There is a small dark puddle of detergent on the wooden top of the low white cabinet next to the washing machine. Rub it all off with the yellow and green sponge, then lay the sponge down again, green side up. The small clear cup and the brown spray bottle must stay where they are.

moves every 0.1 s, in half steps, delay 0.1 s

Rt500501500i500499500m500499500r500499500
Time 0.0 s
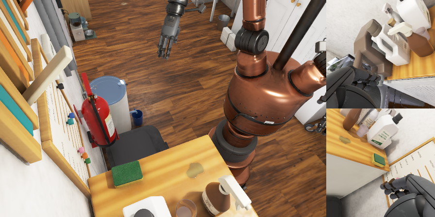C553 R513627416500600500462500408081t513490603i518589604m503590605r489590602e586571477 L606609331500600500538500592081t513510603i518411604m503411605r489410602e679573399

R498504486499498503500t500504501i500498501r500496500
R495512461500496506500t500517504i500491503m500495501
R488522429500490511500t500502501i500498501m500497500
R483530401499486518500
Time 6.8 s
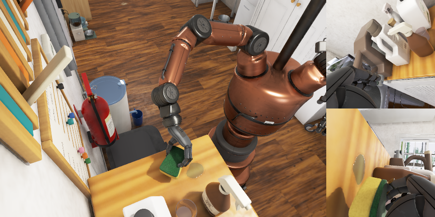C553 R526670326481578440592492461047t513509605i518569606m503567606r489562602e537621432 L606609331500600500538500592081t513510603i518411604m503411605r489410602e679573398

R582518500499460498500t499503500i500498500
R563532500501478497500
R536536498m500498499
R517534499500498500500
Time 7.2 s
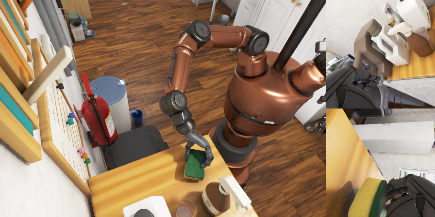C553 R538676326491578438596491474048t513507605i518569605m503567606r489562602e537625430 L606609331500600500538500592081t513510603i518411604m503411605r489410602e679573399

R504524500t500508500i500497500m500497500
R501514502t500511500i500495500m500496500
R498506501t500512499m500495499
R500506500t500510499
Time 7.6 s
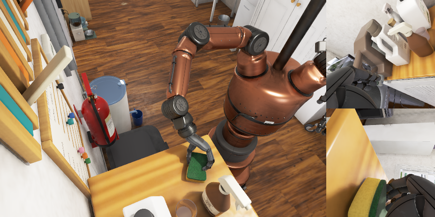C553 R538680326491578438596491474044t513511605i518568606m503567606r489562602e536626430 L606609331500600500538500592081t513510603i518411604m503411605r489410602e679573399

R500506500t500506499i500497499m500497499
R501506502t500504500i500497500
Rt500503500i500498500
hold
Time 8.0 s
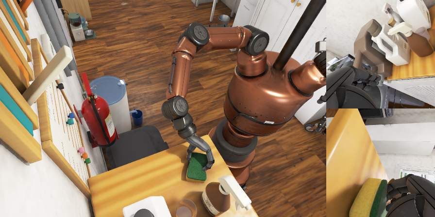C553 R538680326491578438596491474046t512509604i517568605m503567605r489562602e536627430 L606609331500600500538500592081t513510603i518411604m503411605r489410602e679573399

Rt500504500i500498500
Rt500504500
Rt500503500
Ri500498500
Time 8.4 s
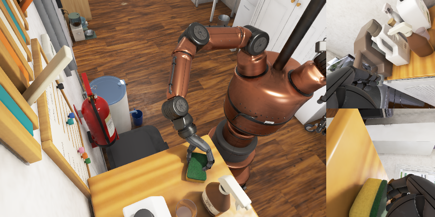C553 R538680326491578438596491474047t512508605i517568606m503567605r489562602e536627430 L606609331500600500538500592081t513510603i518411604m503411605r489410602e679573399

R497502499
R499502503t501505500
R502502510t501506500i500497500
Rt501507500
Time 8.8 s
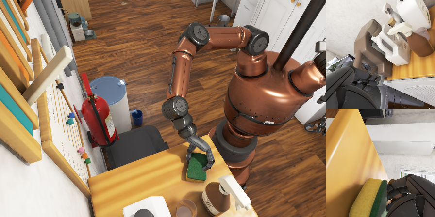C553 R539680327490578438596491474047t512508604i517568606m503567605r489562602e536627431 L606609331500600500538500592081t513510603i518411604m503411605r489410602e679573399

R499502498
R495502489
R494502485
R496502491
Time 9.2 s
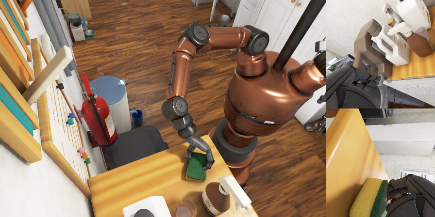C553 R538680326491578438596491474047t513509605i517568606m503567605r489562602e536628429 L606609332500600500538500592081t513510603i518411604m503411605r489410602e679573399

R501502502t500505500
R511502506i500498500
R528502504t500504500
R545500503
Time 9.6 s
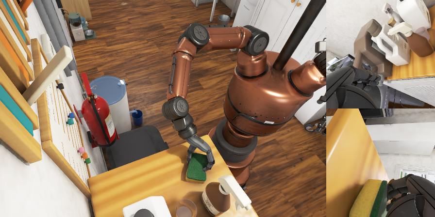C553 R541681326490578438596491474048t512507605i517568606m503567605r489562602e536626430 L606609331500600500538500592081t513510603i518411604m503411605r489410602e679573398

R558500504t501507500i501497500
R559502506t501509500m501496500
R551500507t501510499i500496499
R527500508t501509500
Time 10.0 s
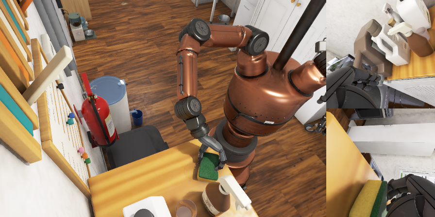C553 R552680327490578438596491474045t512509604i517566605m504567606r489562602e537622432 L606609331500600500538500592081t513510603i518411604m503411605r489410602e679573399

R493500505t501507500i500498500
R461502501t501505500i500499500m500497499
R441502499t500504500
R429502497t500503500i500498500
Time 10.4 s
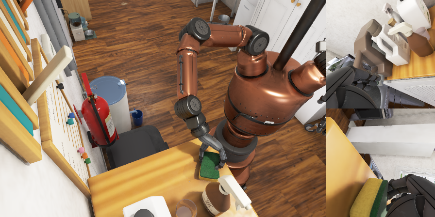C553 R546680327491578438596491474045t513510605i517568605m504567606r489562602e536624432 L606609331500600500538500592081t513510603i518411604m503411605r489410602e679573399

R424502495m500497500
R423502493i500498500
R427502491t500503500
R436502492
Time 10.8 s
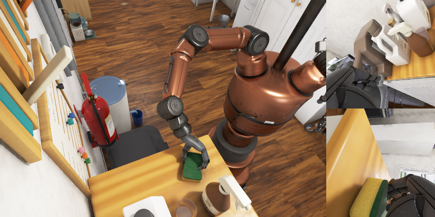C553 R531680326491578438596491474047t512509605i517569605m503568606r489562602e536630428 L606609331500600500538500592081t513510603i518411604m503411605r489410602e679573399

R447502492
R469502493t500505500
R501502497t500507500i500496500m500496499
R528502499t500508500
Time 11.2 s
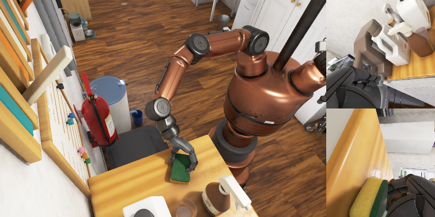C553 R525680325491578438596491474047t512508605i517569605m503568606r489562602e537634424 L606609331500600500538500592081t513510603i518411604m503411605r489410602e679573399

R546502500
R557500502
R565500505t501506500
R568500506t501505500i501499500
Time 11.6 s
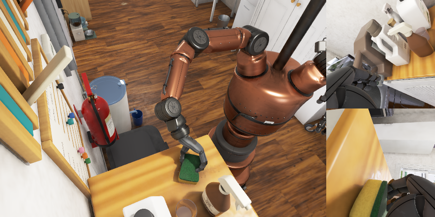C553 R536681325490578438596491474046t512509605i517567606m503567605r489562602e536628429 L606609331500600500538500592081t513510603i518411604m503411605r489410602e679573399

R568500506
R563500506t501504500m500497500
R560502508
R551500507t501505500
